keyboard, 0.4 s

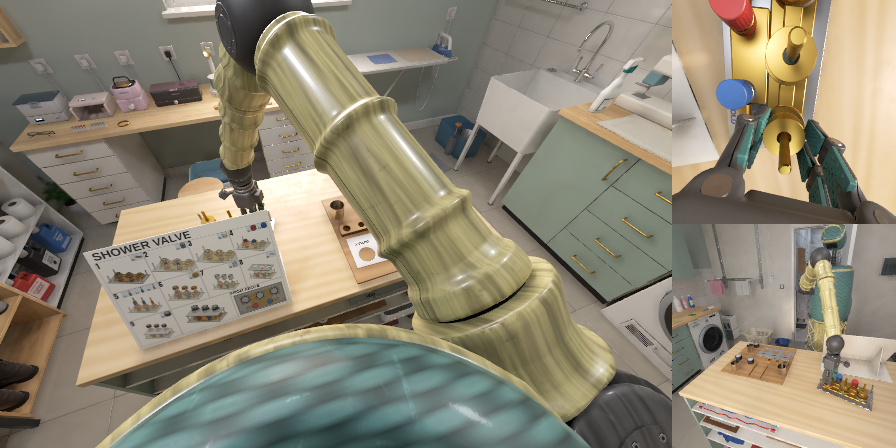R -289 689 602, 0 100 1, 14 -1 99, 46. Base. Head -16 50. Camera 1615, 0 77 64, 100 0 0

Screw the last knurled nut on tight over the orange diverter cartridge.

> w1 e7 x8
